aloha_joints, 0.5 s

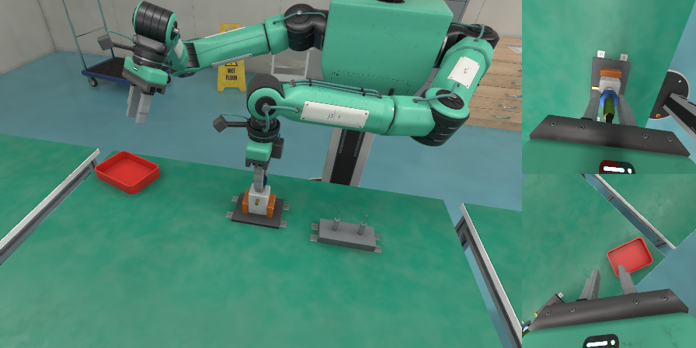R joints 52 63 -26 103 -122 105 45, 605 -517 212, 37 -19 -91, -44 -90 0, 35. L joints 83 -13 -78 58 76 -98 166, 602 -203 110, 0 0 -100, -99 -10 0, 31. Torso joints 560. Camera 1136 -43 580, -74 -22 -63, -32 95 4
[1.441, -0.236, -1.354, 1.012, 1.328, -1.707, 2.889, 0.28, 0.901, 1.100, -0.448, 1.793, -2.131, 1.829, 0.788, 0.32, 0.560]

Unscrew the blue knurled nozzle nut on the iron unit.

[1.442, -0.235, -1.358, 1.013, 1.330, -1.705, 2.800, 0.42, 0.901, 1.099, -0.448, 1.793, -2.131, 1.829, 0.788, 0.32, 0.560]
